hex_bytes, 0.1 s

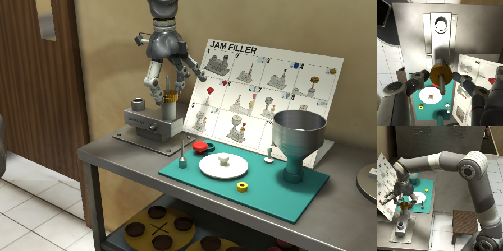R -60 399 1102, 2 100 2, 61 -2 80, 53, tips 0 -38 176, 30 125 157, 0 38 178, -30 124 157. Base. Camera 562, 0 41 91, 100 1 0

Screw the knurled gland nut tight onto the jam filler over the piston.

7FF8007FB8037F796EAF4800812800800800800800800800800800800800800800
